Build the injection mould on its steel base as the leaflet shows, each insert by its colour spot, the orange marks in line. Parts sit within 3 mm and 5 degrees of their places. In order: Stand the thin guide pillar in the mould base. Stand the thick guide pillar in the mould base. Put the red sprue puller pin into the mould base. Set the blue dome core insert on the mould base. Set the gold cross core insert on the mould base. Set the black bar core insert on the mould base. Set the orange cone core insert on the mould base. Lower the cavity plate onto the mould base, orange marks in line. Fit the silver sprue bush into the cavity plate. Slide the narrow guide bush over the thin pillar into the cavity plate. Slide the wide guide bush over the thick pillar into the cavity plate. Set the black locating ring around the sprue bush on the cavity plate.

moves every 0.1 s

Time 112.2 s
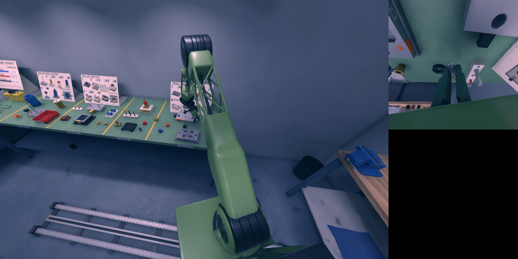C546 R514702471542590494489512599011e503547415

R487495487490502510500
R486495486490502511500
R484495486490501513500
R483495485490501514500
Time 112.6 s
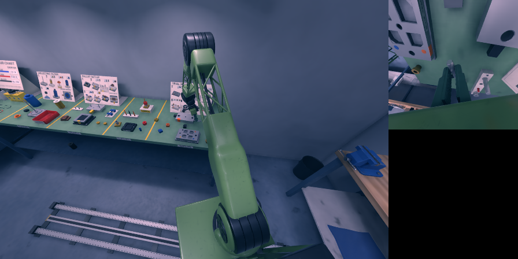C546 R507700465527594480488524596011e506545414

R482495485490502516500
R481495485490502518500
R480495485491502519500
R480495485492502520500
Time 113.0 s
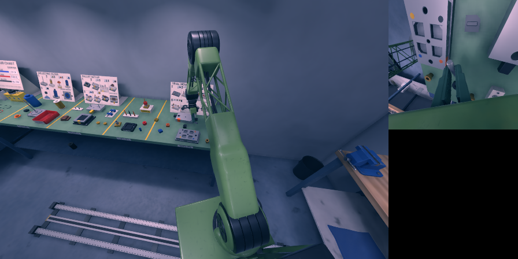C546 R499697458502594466483534593011e511543414

R480495486494502521500
R480494486495502522500
R480494486496503522500
R480494487497504522500
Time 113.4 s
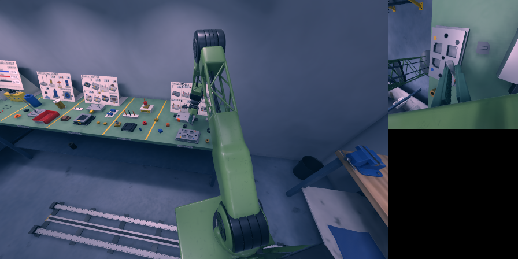C546 R490695452472587460474533591011e518543415

R480494488498505522500
R481495488499505521500
R482495489501505520500
R482495489502506519500
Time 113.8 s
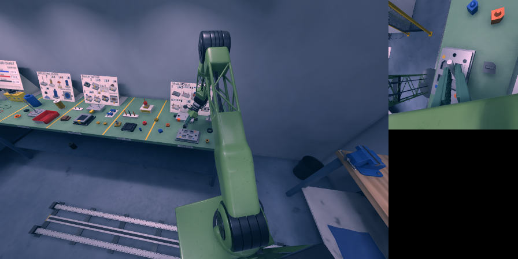C546 R482693447447576462471527592011e523544416

R483496489503507517500
R485497491504507515500
R486497492504507514500
R487498493505507512500
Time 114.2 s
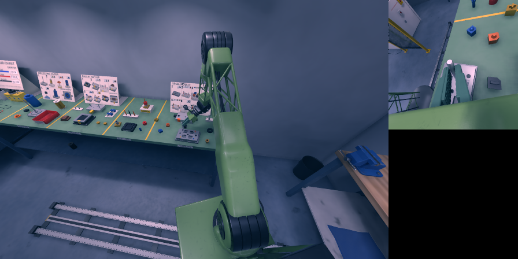C546 R474691443425561473476513596011e526545417

R489499494505507510500
R490499494505506508500
R491499495505506507500
R492501496504505506500
